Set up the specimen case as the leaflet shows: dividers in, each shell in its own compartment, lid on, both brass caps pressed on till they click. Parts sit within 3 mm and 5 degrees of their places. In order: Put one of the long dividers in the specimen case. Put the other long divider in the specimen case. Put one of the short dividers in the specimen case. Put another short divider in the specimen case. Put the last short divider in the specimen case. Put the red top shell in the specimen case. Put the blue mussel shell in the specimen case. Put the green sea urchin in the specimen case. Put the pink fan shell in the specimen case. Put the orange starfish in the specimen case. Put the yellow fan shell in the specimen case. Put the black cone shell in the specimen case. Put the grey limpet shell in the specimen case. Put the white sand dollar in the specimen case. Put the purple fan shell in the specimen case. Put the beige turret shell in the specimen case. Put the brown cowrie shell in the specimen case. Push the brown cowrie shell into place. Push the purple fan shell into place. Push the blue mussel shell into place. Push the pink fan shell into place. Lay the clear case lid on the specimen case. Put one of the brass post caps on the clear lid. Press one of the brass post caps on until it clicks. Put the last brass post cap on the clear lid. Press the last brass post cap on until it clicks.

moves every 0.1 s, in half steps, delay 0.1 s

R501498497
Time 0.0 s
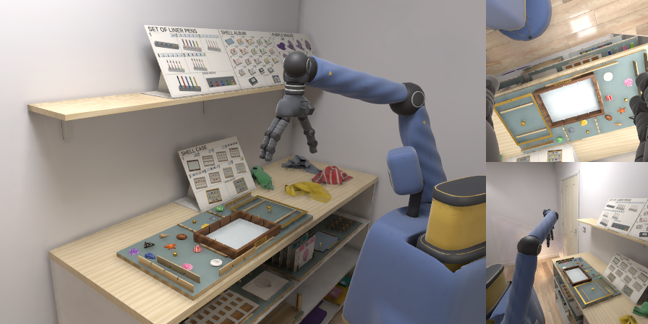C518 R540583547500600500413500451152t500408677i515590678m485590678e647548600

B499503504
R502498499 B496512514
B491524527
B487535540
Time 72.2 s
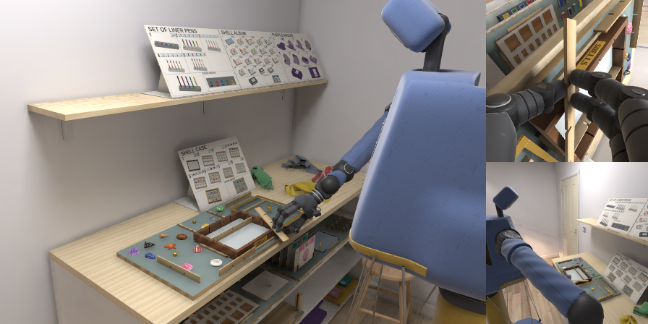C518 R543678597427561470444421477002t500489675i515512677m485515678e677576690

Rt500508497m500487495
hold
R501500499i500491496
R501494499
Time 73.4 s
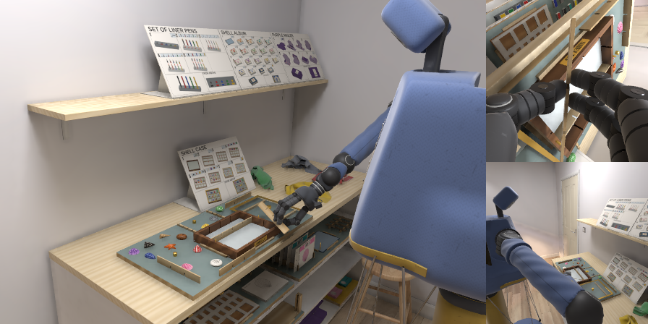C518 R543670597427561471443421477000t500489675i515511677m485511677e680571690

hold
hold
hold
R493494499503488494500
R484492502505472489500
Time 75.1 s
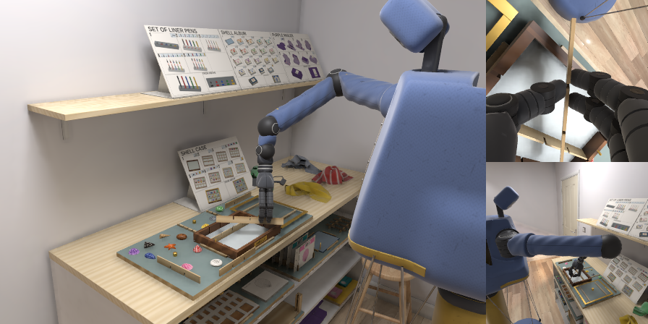C518 R526669602504593464510464407000t500489675i515511677m485511677e607543690

R472494501530434507500
R475496500527434509500
R475498500526436514500
R476500502524438515500
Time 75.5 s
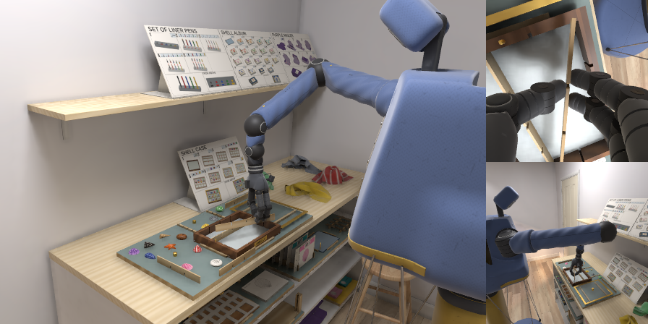C518 R521668604510599487555483418000t500489675i515511677m485511677e584533680

R482508502520450514500e456480471
R489516497513468510500
R496512499506484506500
hold
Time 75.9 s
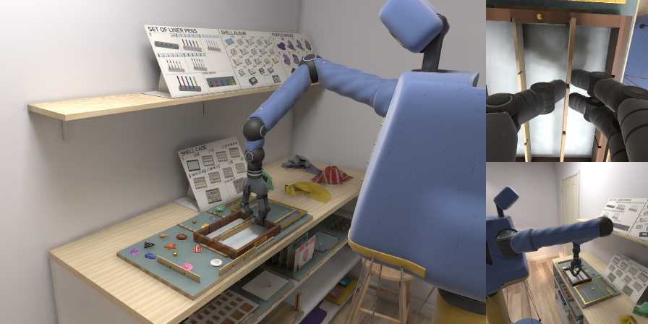C518 R517671605504600501578497438000t500489675i515511677m485511677e574528673

hold
hold
R500504497
R500510497501498499500
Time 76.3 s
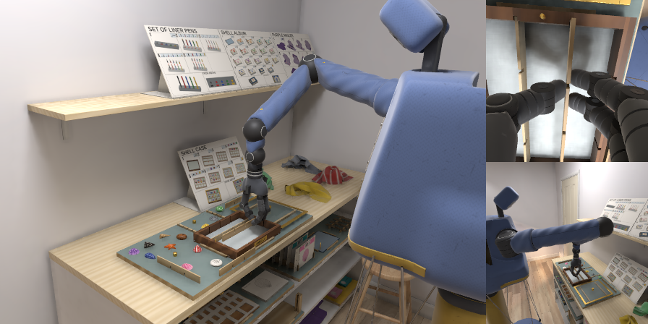C518 R517671605503600501579498439000t500489675i515511677m485511677e574529673

R500510497
R500508497
R501508499
R501506499
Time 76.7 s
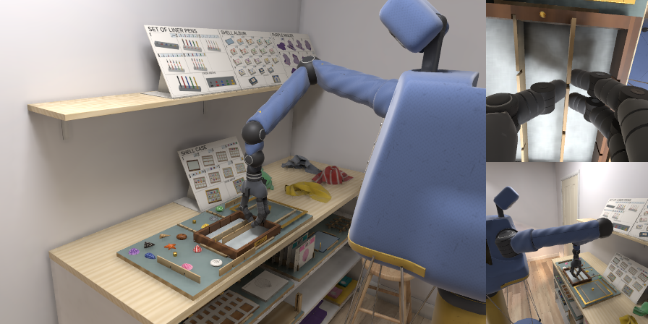C518 R516674605504600501580498440000t500489675i515511677m485511677e572530673

hold
R500500497500500500500
hold
hold
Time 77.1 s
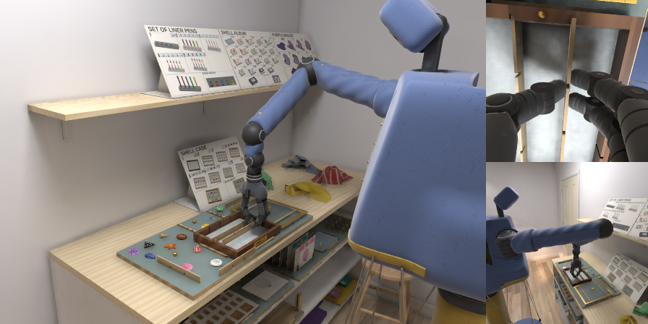C518 R517675605504600501580497440000t500489675i515511677m485511677e572531673

R501506496
R501514496
R500520497
R500522497
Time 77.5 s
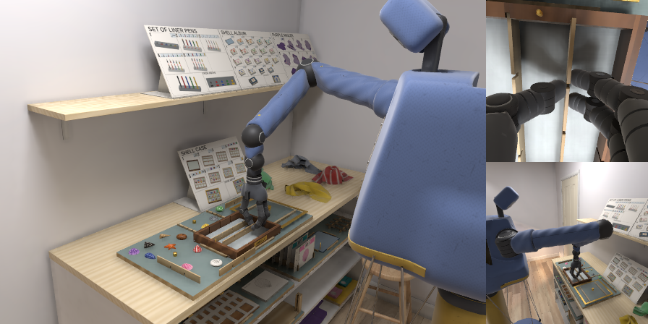C518 R517677605504600501580498440000t500489675i515511677m485511677e572533673

R501518496
R501510496
R500504497
hold
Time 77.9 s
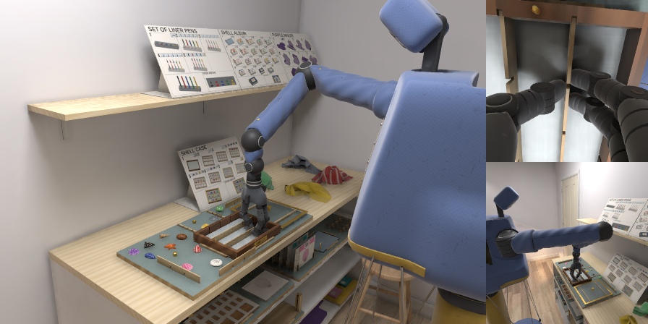C518 R517681605504600501580497440000t500489675i515511677m485511677e571536673

hold
Rt500504499i500495498m500495498
Rt500501500i500499500m500499500
Rt500498500i500502500m500502500
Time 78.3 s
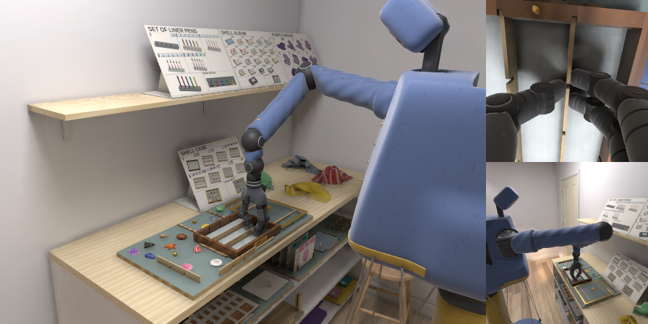C518 R517681605504600501580497440000t500489675i515511677m485511677e571536673

Rt500497500i500503500m500503500
Rt500496500i500504500m500504500
Rt500497500
Rt500497500i500503500m500503500
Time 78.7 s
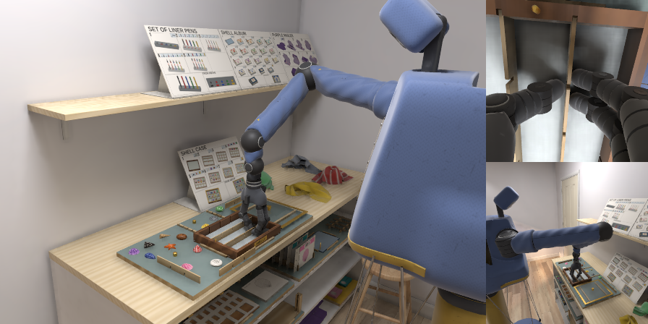C518 R517682605504600501580497440006t500485676i515514677m485514677e571536673

Rt500497500m500503500
Rt500497501i500502501
Rm500502501
hold
Rt500499500
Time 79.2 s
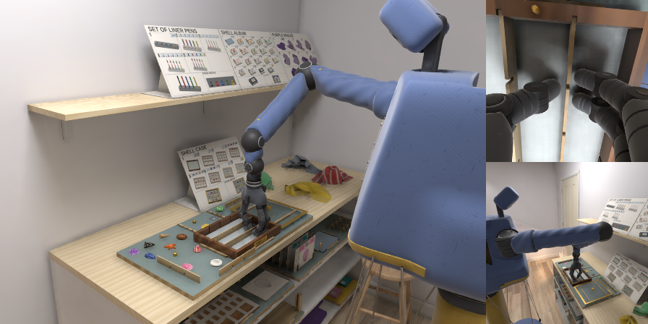C518 R517681605504600501580498440014t500481676i515518678m485518678e571536673

hold
R501490499e503492500
R501476499e507482501
R499458507e519472507
R496440524e531462514
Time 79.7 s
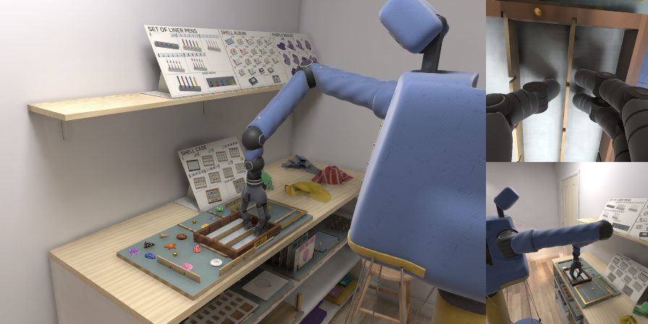C518 R517678605504600501580498440015t500481676i515518678m485518678e571534673

R490442554e546466522
R483464587e554480527
R477486611499502499500e559490529
R475494618e553498526
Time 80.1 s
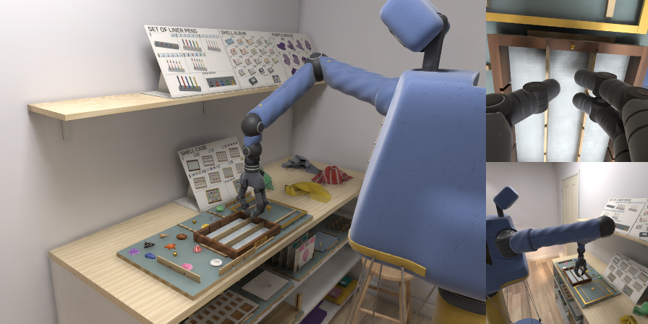C518 R514669620504600501580497439015t500481676i515518678m485518678e580527676

R475496618499500499500e547500523
R475496618e541518523
R475496618500500500500e540538525
R478498618e530528518
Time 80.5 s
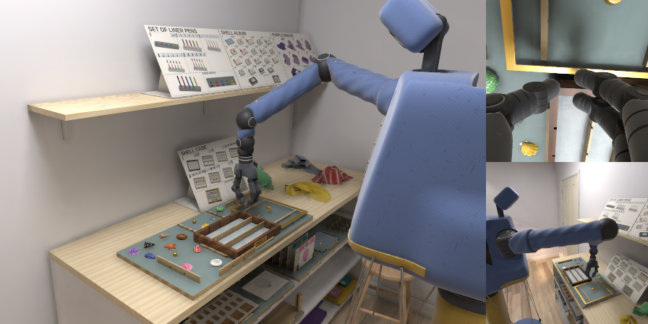C518 R508669646505600498579495439015t500481676i515518678m485518678e590527681

R477498619499500501500
R475496618
R478502606e497526503
R481510592e496542504
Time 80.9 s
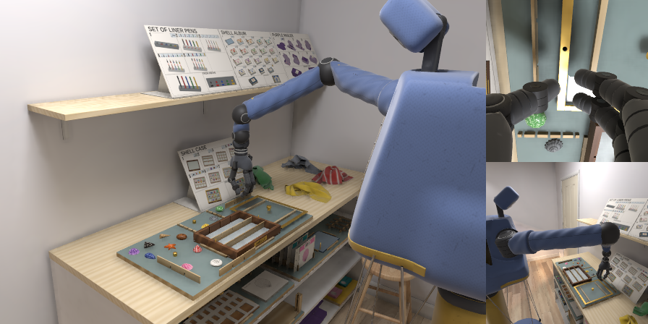C518 R503669672505600496579494439015t500481676i515518678m485518678e595531684

R487520562500502500500e490540502
R495526528e487532499
R499522504503500500500
hold
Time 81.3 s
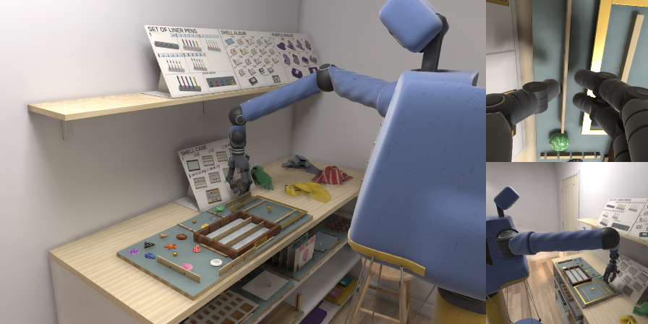C518 R501674684505600495579493439015t500481676i515518678m485518678e594538685

hold
R500496497501500501500
R500498497
R500502497
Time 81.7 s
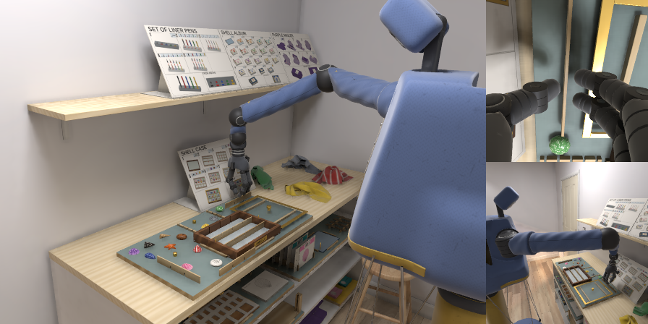C518 R501675684505600496579494439015t500481676i515518678m485518678e594539685

R501510496
R501518496
R501526496
R500524497
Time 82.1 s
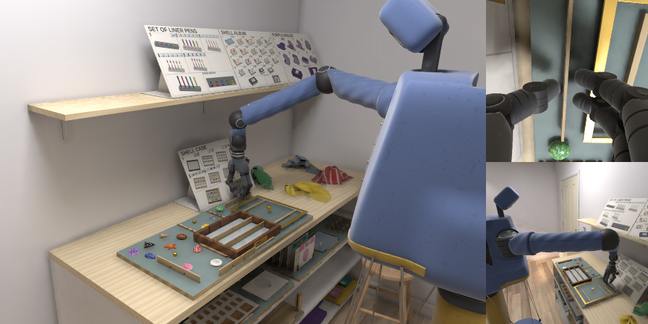C518 R501678683505600496579494439015t500481676i515518678m485518678e593540685

R501516499
R501506499
hold
R501498496
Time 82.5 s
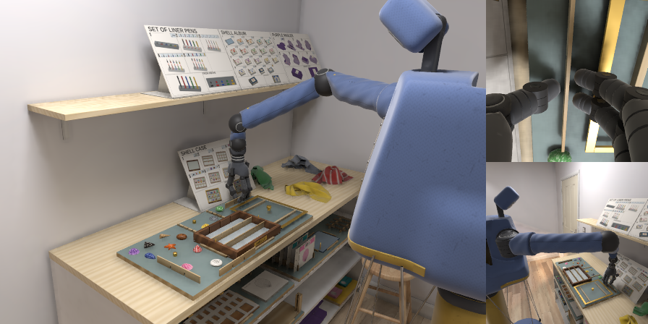C518 R501682683505600496579494439015t500481676i515518678m485518678e592543685

hold
hold
Rt500504500i500495500m500495500
hold
Rt500504501i500494500m500494500
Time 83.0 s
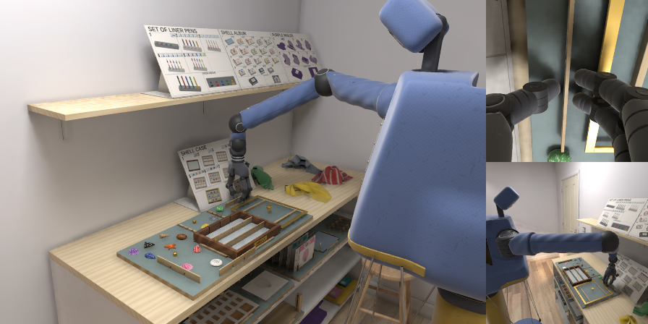C518 R501682683505600496579494439013t500481676i515517678m485517678e592543685

Rt500504501i500494500m500494500
Rt500505500i500494500m500494500
Rt500506500i500495500m500494500
Rt500503499i500498499m500498499
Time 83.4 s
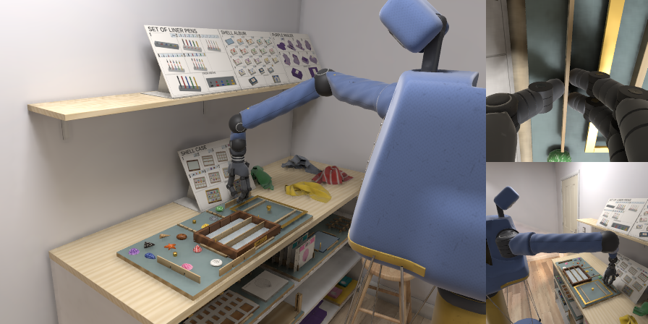C518 R501682683505600496579494439002t500486677i515510679m485511679e592543685

Rt500508496i500494497m500495497
Rt500512494i500491495m500491495
Rt500513493i500490495m500490495
Rt500513494i500490495
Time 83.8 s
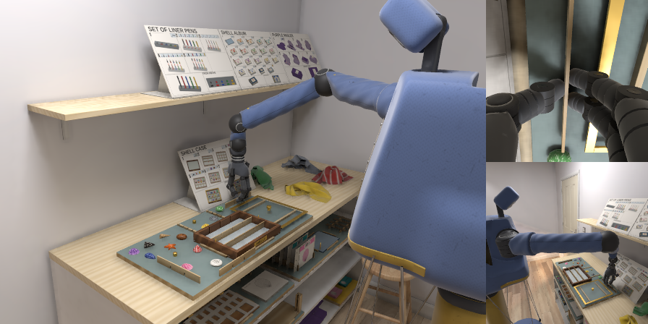C518 R501682683505600496579494439000t500488677i515509678m485510678e592543685

R500492497i500490496m500490496
R500486497
R501472499
R501454499
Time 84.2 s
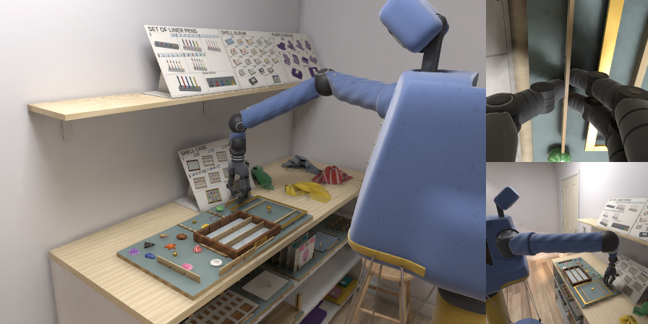C518 R501681683505600496579494439000t500488676i515509678m485509678e593543685

R501440490500504500500
R504430476500512500500e508468500
R509442450500530500500
R513464418500550500500
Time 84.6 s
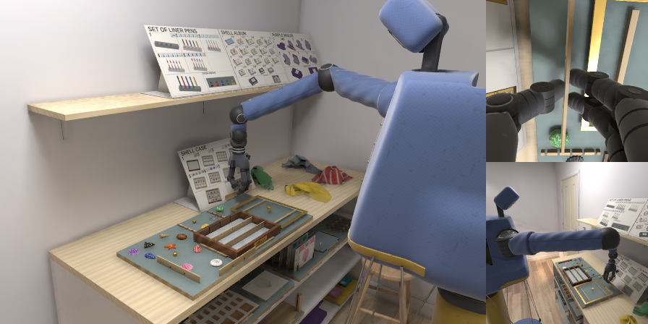C518 R501670681504600496576494436000t500488676i515509678m485509678e596537685

R516488394499564499500
R516496388499568499500
R516498385497570500500e504524504
R516498385497572500500e499520501
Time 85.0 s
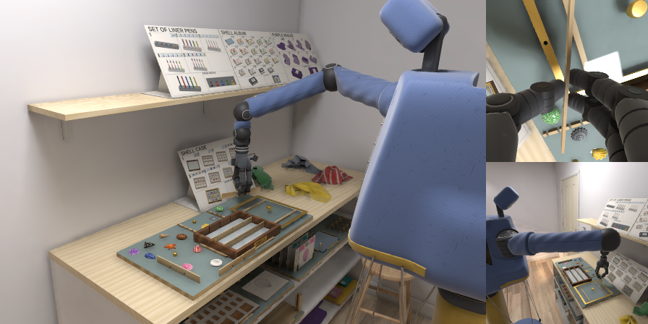C518 R504666662502600496542495410000t500488676i515509678m485509678e600538687

R519498385497570500500e494524500
R519496385497570500500e489526497
R518496387497570500500e484524496
R518498389496568499500e473522491
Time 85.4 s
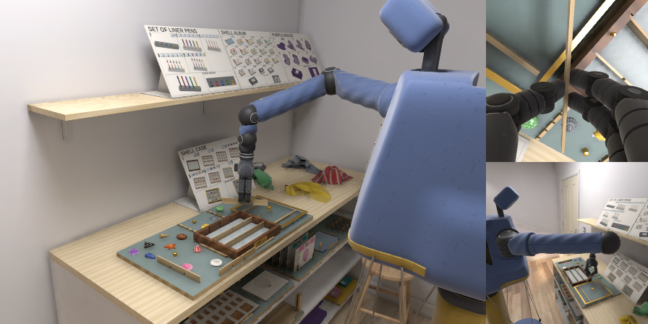C518 R508665637499600495491495401000t500488676i515509678m485509678e598542687

R515502395496564499500
R511512408499556499500
R511524430499542499500
R505524463497522500500
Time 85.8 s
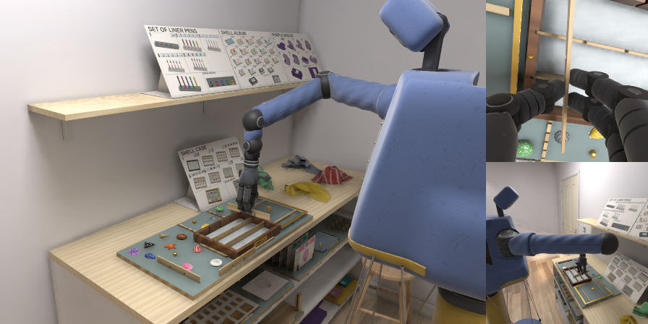C518 R511667616497600496446495416000t500488676i515509678m485509678e591547684

R503522489
R503512497
R503500497500500500500
hold
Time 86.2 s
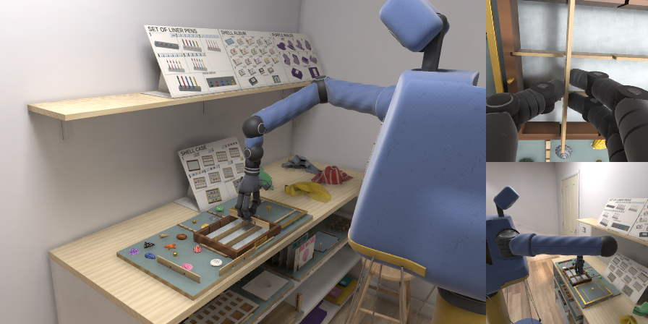C518 R511672611497600495438494421000t500488676i515509678m485509678e589551683

hold
R500498497
hold
R500502500
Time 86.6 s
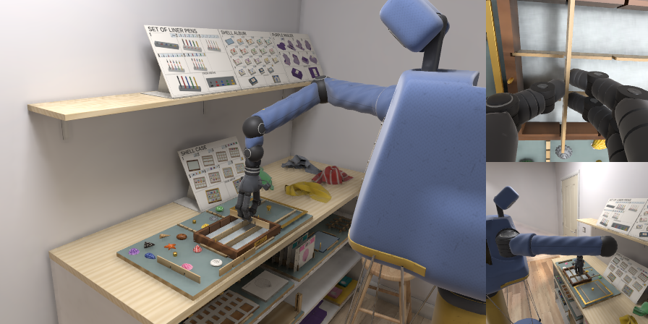C518 R511671611497600495438494422000t500488676i515509678m485509678e589551683

R499504501499500501500
R499504501
hold
hold
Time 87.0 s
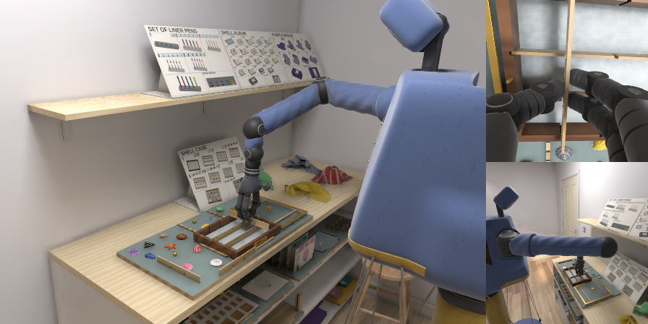C518 R511673612496600494438493422000t500488676i515509678m485509678e590552684

hold
R500500497
R501502499
R501504499
R501504499
R500504497
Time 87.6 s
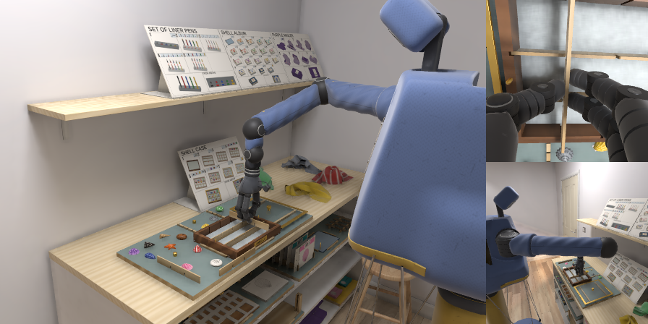C518 R511674612496600494438493422000t500488676i515509678m485509678e590553684

R500504497
hold
hold
hold
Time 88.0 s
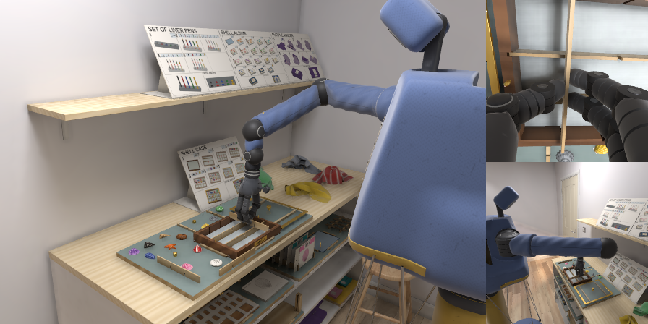C518 R511675612496600494438493422000t500488676i515509678m485509678e590553684

R500506497
R500516497499500499500
R500522497e500512500
R500522497e500512500
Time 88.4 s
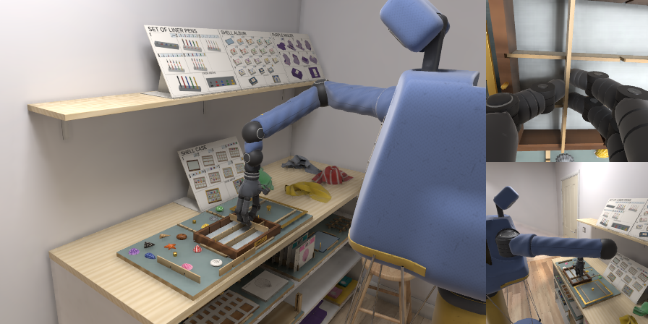C518 R511677612497600494438493422000t500488676i515509678m485509678e589555684

R500516497e500512500
R501510499
hold
hold
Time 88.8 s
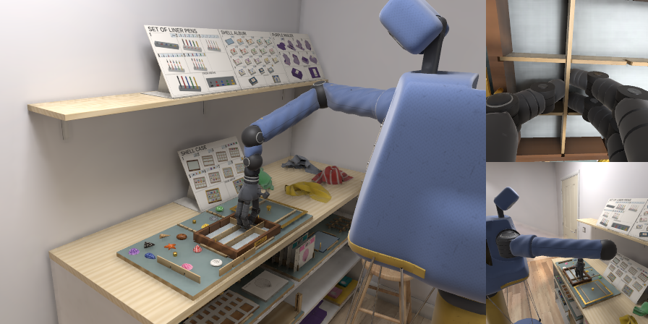C518 R511681612497600494438493422000t500488676i515509678m485509678e589556683

hold
Rt500509497i500492497m500492497
Rt500503499i500497499m500497499
Rt500499500i500501500m500501500
R500500497t500498500i500502500m500502500
Rt500497500i500503500m500503500
Rt500496500i500504500m500504500
Rt500494500i500507500m500507500
